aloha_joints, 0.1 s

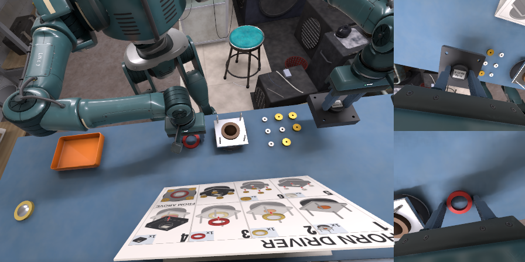R joints 89 20 -101 98 -93 79 -82, 430 -37 18, 0 -1 -100, -36 -93 1, 66. L joints 88 44 -77 65 84 -100 0, 571 342 130, -1 0 -100, -35 -94 0, 41. Torso joints 379. Base. Camera 705 -56 587, -45 8 -89, 41 90 -13
[1.530, 0.760, -1.339, 1.137, 1.457, -1.749, 0.007, 0.37, 1.551, 0.353, -1.762, 1.702, -1.617, 1.385, -1.423, 0.60, 0.379, 0.000, 0.000, 0.000]

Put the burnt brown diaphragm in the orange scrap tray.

[1.532, 0.761, -1.340, 1.139, 1.459, -1.750, 0.008, 0.23, 1.600, 0.356, -1.751, 1.711, -1.569, 1.407, -1.425, 0.65, 0.379, 0.000, 0.000, 0.000]
